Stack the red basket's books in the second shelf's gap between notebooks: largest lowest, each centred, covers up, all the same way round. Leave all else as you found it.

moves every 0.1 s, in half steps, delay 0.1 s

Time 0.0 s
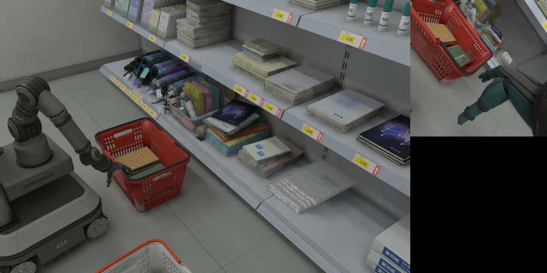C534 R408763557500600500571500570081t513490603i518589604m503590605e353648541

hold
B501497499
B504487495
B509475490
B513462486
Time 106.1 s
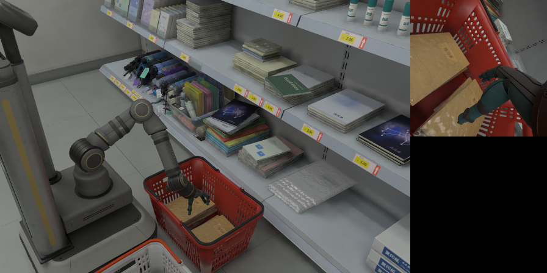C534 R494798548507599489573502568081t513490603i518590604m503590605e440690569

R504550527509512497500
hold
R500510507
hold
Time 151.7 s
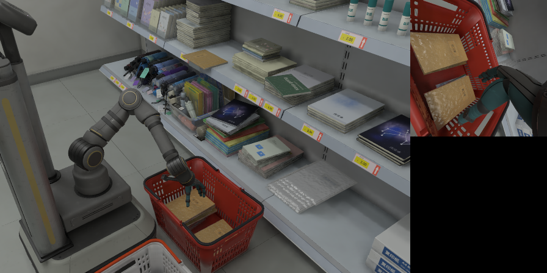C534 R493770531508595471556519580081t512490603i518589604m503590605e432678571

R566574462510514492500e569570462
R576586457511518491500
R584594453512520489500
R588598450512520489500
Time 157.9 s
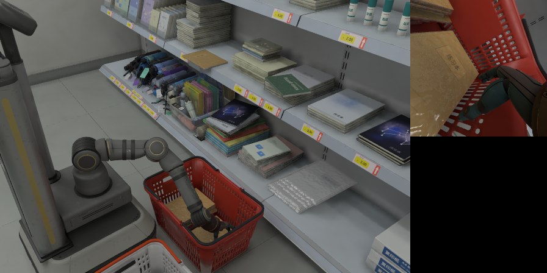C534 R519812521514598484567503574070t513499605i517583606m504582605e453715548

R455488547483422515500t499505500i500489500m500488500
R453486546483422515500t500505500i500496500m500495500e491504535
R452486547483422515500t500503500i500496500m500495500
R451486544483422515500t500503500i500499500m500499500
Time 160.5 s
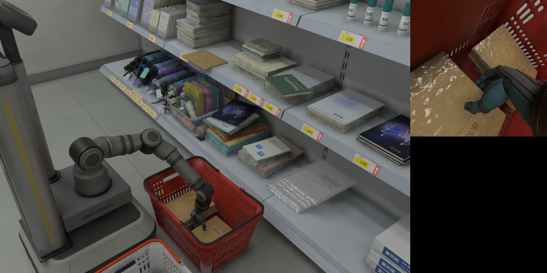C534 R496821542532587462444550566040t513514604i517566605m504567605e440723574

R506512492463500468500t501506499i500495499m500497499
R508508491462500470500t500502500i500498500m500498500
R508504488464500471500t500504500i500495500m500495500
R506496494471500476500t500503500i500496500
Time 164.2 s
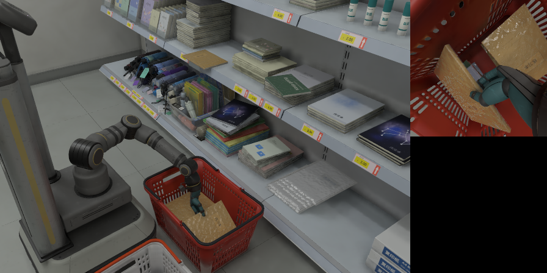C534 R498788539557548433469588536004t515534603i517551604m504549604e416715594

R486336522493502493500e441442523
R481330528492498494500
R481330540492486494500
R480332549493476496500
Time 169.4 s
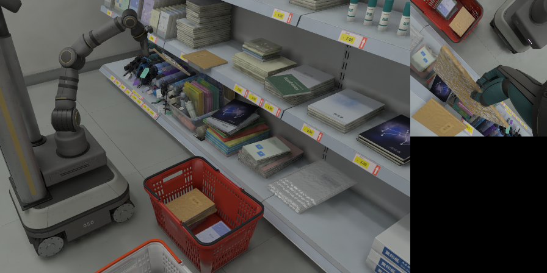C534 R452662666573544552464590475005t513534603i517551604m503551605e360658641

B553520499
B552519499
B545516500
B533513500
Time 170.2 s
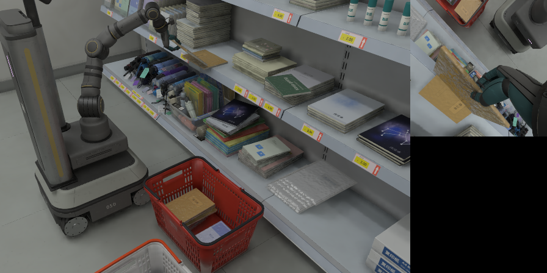C534 R468662689573544552464590475005t513534603i517551604m503551605e375658664

hold
hold
R509514508508500486500
R518528517518500473500
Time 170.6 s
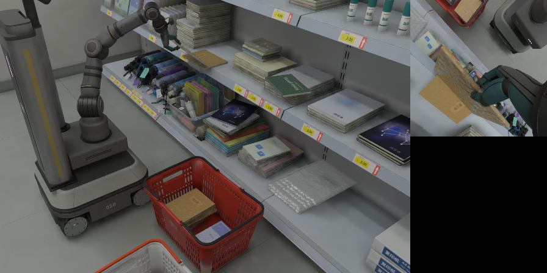C534 R468662689574543552465590475005t513534603i517551604m503551605e375658664

R524542526524502463500
R527544525527502458500t500517492i500492498
R527546525528504456500
R527546525528504456500
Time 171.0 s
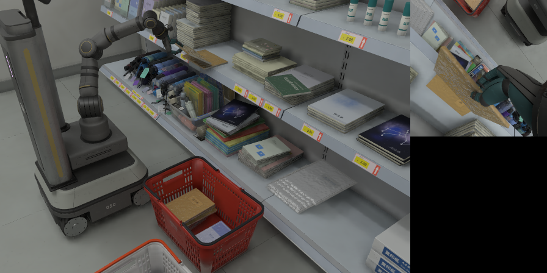C534 R472667693580523556482597487005t513534603i517552604m503551605e364660667

R529550526528504456500
R529552526526504455500
R526560522526502460500
R522568518523502465500
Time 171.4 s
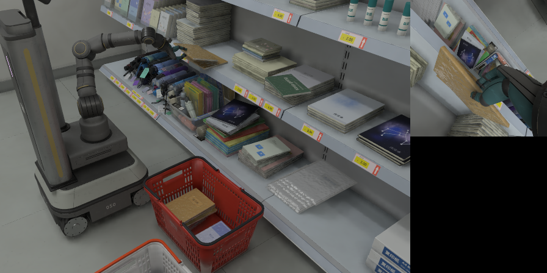C534 R477675699582491556508600504005t513534603i517552604m503551605e357662667

R517570510518502473500
R513564505512504479500
R508552502508504486500
R504538500506502490500t500513494i500493498m500496499
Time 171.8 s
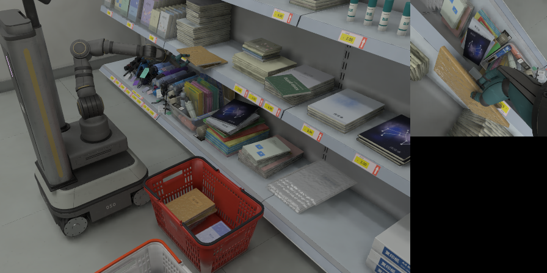C534 R479684700581477554520597512005t513534603i517552604m503551605e357661666

R503524499t500504498i500498499m500499499
Rt500499500i500501500m500501500
Rt500499500i500502500m500501500
Rt500499500i500502500m500502500
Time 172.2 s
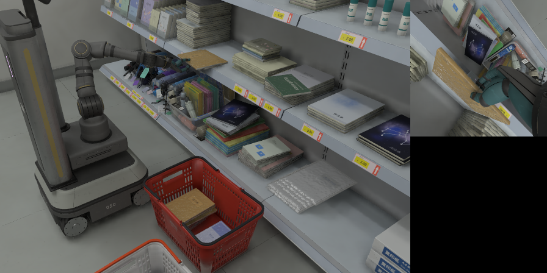C534 R479688700580473553524596514008t513532603i518553604m503552605e357662668

Rt500498500i500503500m500502500
Rt500497500i500503500m500503500
Ri500501500
Rt500495500i500499500
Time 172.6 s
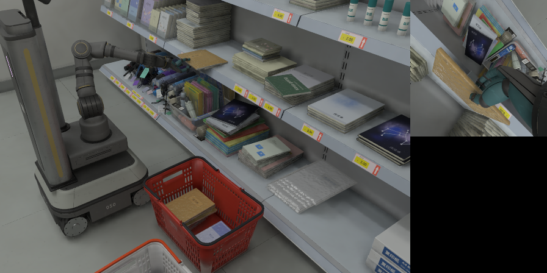C534 R479688700580473553524596514013t513529603i518556604m503555605e357662668

Rt500495501i500500501
Rt500495501m500501500
Ri500501501
Ri500501500
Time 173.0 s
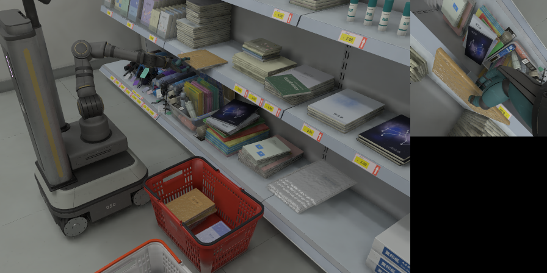C534 R479688700580473553524596514020t513523604i518556605m503557605e357662668

Rt500498500
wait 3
R485500486t500497500i500503500m500503500
R468500476t500491500i500509500m500509500
R453500465
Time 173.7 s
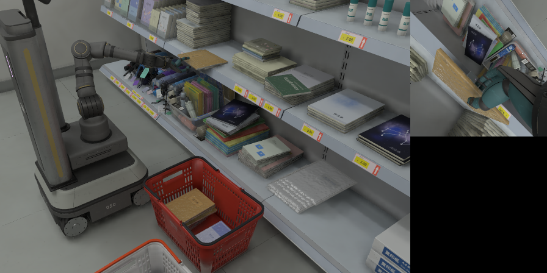C534 R477688699580473553524596514028t512519604i518560605m503560605e355662667

R450500463498500503500
R457502470492500514500
R469504477485498526500
R482506487480498535500
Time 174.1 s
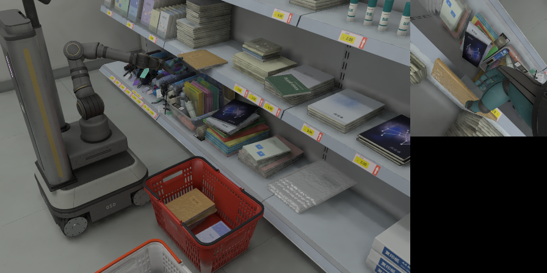C534 R470688694581479555518598511040t512513604i518565605m503565605e348661663

R492508490475498539500
R495508493474498540500
R498510492471500541500
R497510494470500543500
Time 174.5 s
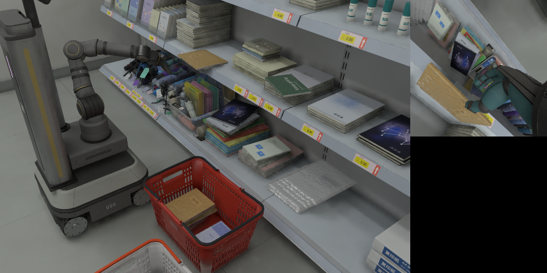C534 R468690693582504557497600497040t512513604i518565605m503566605e351661664

R499510495471500541500
R504510498476498537500
R512508503482498531500
R523504511488500521500
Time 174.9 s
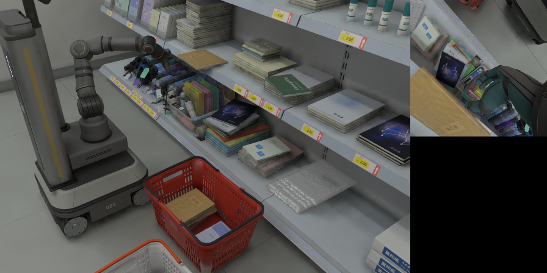C534 R469693693578529555477596483040t512513604i518565605m503566605e359661667

R532502521493500512500
R537500524
R539500528
R539500528
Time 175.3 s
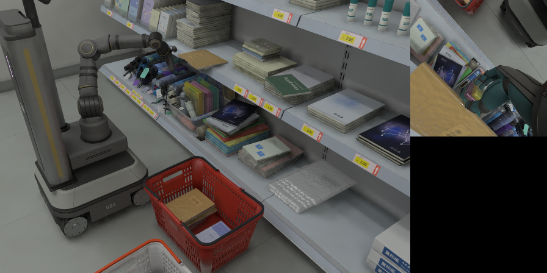C534 R474693697577535554472594480040t512513604i518565605m503566605e367662669

R539500528
R533500522
R526500515
R516500509
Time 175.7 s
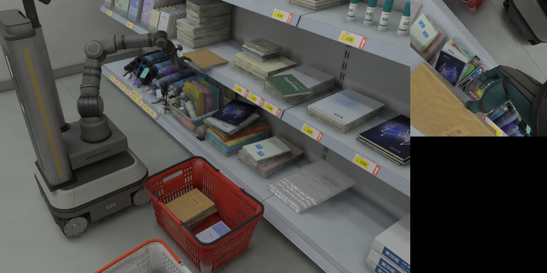C534 R479693700577535554472594480040t512513604i518565605m503566605e373664671

R505498503
R491490492t501500501
R475476483
R469452475498500503500
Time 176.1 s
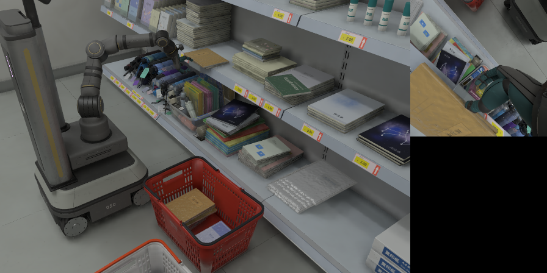C534 R478691699577534554472594480040t513513605i518565605m503566605e372663670

R468430472496500507500
R476406474491500511500
R481388473489500515500t500500499
R486380476489500515500
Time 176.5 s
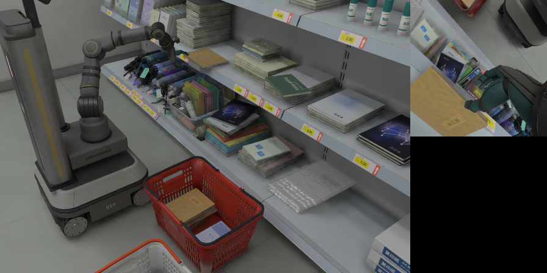C534 R474677695574541553466591476039t513513605i518565605m503566605e373660667

R488382477489500515500
R491398481492500514500
R491416483493500512500
R493446489
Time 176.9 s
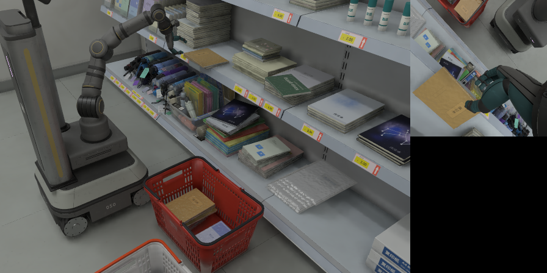C534 R472661692571549550460587472040t513513604i518565605m503566605e384659662

hold
hold
R501496498
hold
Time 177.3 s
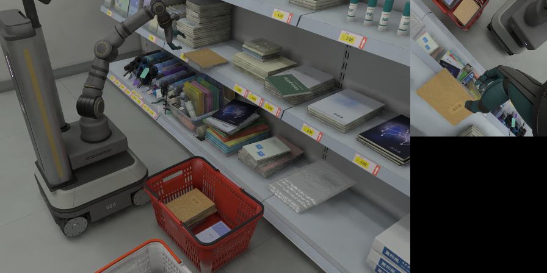C534 R471659692571550550459586471040t513513604i518565605m503566605e387659661

hold
B499500500
B492497501
B480491503
B465484505
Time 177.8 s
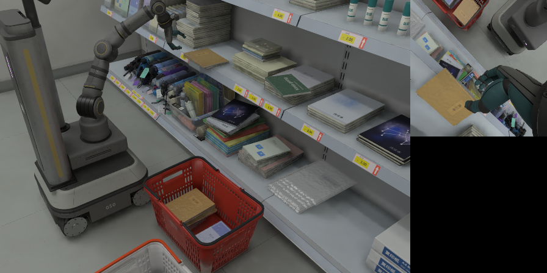C534 R470659690570550550459586471040t513513604i518565605m503566605e385659657

B454480507
B448478508
B447477508
B450478508
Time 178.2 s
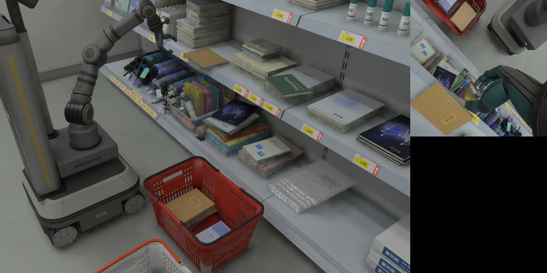C534 R456659672569550552460587470040t513513604i518565605m503566605e372659639

B458482507
B470487505
B485493502
B496494501
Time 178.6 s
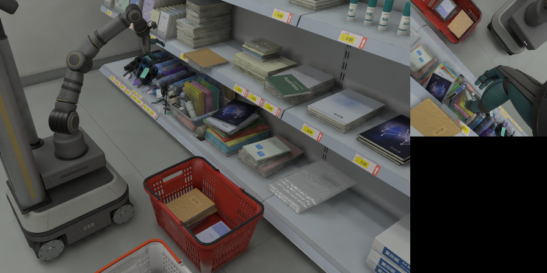C534 R448659660569550553460587470040t513513604i518565605m503566605e365659626

B500487500
B500474500
B499461500
B498451500
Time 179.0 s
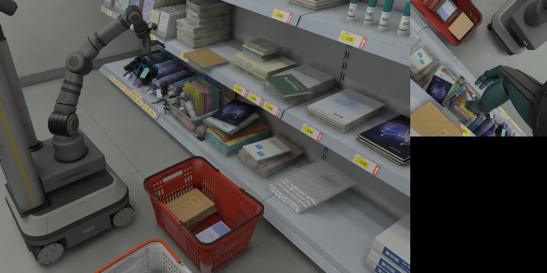C534 R454659653569550553460587469040t513513604i518565605m503566605e371659618

B497443500
B497438500
B497435500
B498434500
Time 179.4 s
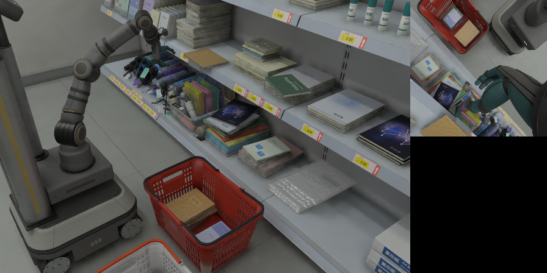C534 R466659635568550553460587470040t513513604i518565605m503566605e385659598

B498436500
B498441500
B497449500
B498459500
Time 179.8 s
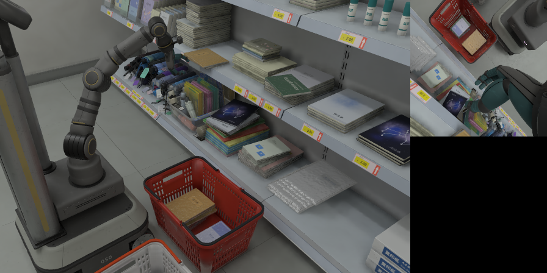C534 R483659612568550553460587470040t513513604i518565605m503566605e400659577

B499470500
B500482500
hold
hold
